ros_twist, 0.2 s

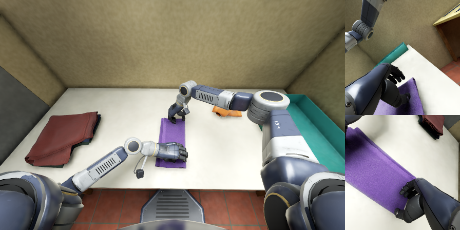R 526 -37 34, 0 -34 -94, 0 94 -34, 40, tips 15 19 124, 21 74 126, 4 74 126, -13 75 122, -27 76 109. L 288 -31 36, -1 -44 -90, 0 90 -44, 39, tips 15 -20 124, 21 -74 125, 4 -74 125, -13 -74 121, -28 -77 109. Base. Head 0 52. Camera 109 1 620, 62 0 -79, 0 -100 0

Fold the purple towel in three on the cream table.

right_twist: {linear: {x: 0.001, y: 0.012, z: 0.000}, angular: {x: 0.00, y: 0.00, z: 0.00}}
right_gripper: {position: 0.040}
right_thumb: {thumb_x: 0.000, thumb_y: 0.000, thumb_z: 0.000}
right_index: {index_x: 0.000, index_y: 0.000, index_z: 0.000}
right_middle: {middle_x: 0.000, middle_y: 0.000, middle_z: 0.000}
right_ring: {ring_x: 0.000, ring_y: 0.000, ring_z: 0.000}
right_little: {little_x: 0.000, little_y: 0.000, little_z: 0.000}
left_twist: {linear: {x: 0.000, y: 0.015, z: 0.000}, angular: {x: 0.00, y: 0.00, z: 0.00}}
left_gripper: {position: 0.040}
left_thumb: {thumb_x: 0.000, thumb_y: 0.000, thumb_z: 0.000}
left_index: {index_x: 0.000, index_y: 0.000, index_z: 0.000}
left_middle: {middle_x: 0.000, middle_y: 0.000, middle_z: 0.000}
left_ring: {ring_x: 0.000, ring_y: 0.000, ring_z: 0.000}
left_little: {little_x: 0.000, little_y: 0.000, little_z: 0.000}
cmd_vel: {linear: {x: 0.000, y: 0.000}, angular: {z: 0.00}}
head: {pan: 0.00, tilt: 0.00}
